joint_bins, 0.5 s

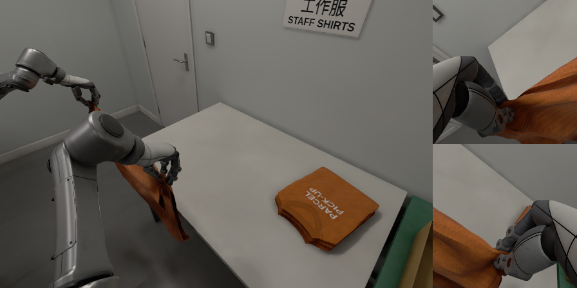R joints 56 75 -33 133 67 -91 66, 579 -291 362, 0 1 -100, 100 -1 0, 0, tips 17 41 134, 26 53 135, 6 53 135, -11 51 132. L joints 59 75 -36 132 68 -90 66, 584 281 361, 0 0 -100, -100 0 0, 0, tips 18 -48 131, 18 -65 136, 6 -62 136, -12 -57 131. Torso joints 741. Base. Camera 415 -678 792, 53 57 -63, 72 -70 -2

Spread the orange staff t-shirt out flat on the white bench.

127 127 129 128 127 128 127 0 128 128 128 128 128 128 128 128 128 128 128 128 127 128 128 128 127 128 128 0 128 128 128 128 128 128 128 128 128 128 128 128 93 128 128 128
